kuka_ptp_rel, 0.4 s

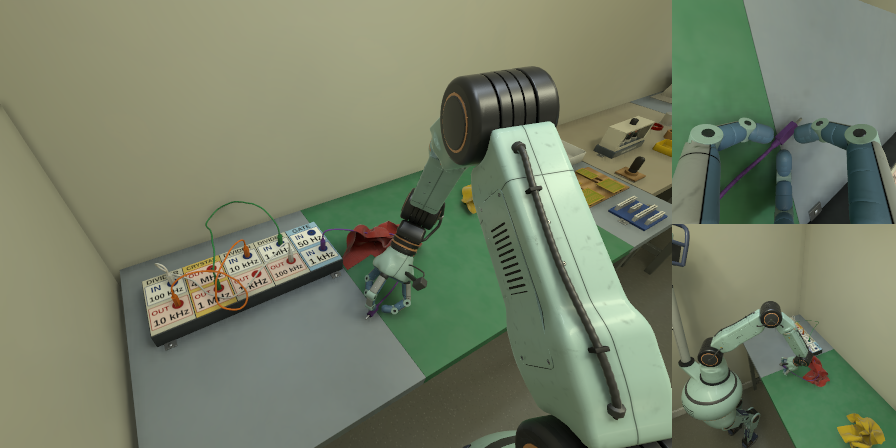R joints 47 45 103 37 60 -102, 323 -223 10, 4 59 -81, 90 34 29, 25, tips 0 -21 132, 18 10 132, -18 10 132. Torso joints 273. Base. Camera 136 206 671, 43 -62 -66, -81 -58 1

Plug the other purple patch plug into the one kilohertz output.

PTP_REL {A1 -0.07, A2 0.50, A3 -0.25, A4 0.11, A5 -0.20, A6 -0.11}
GRIP(26.2)
SET_thumb({thumb_x 0.0, thumb_y -0.3, thumb_z 1.1})
SET_middle({middle_x -0.8, middle_y 1.0, middle_z 0.5})
